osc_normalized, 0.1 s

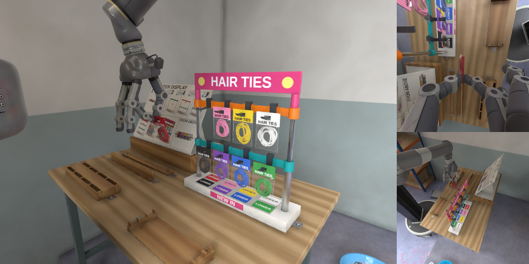R 558 -37 259, 11 -18 -98, -86 48 -18, 0, tips 0 -11 175, 30 95 176, 0 9 177, -30 96 176. Base. Camera -41 -343 375, 93 26 -25, 26 -96 -1

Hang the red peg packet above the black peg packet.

[0.028, -0.120, 0.050, -0.024, -0.031, 0.002, 1.00, 0.000, 0.000, 0.000, 0.000, 0.000, 0.000, 0.000, 0.000, 0.000, 0.000, 0.000, 0.000, 0.000, 0.000, 0.000]
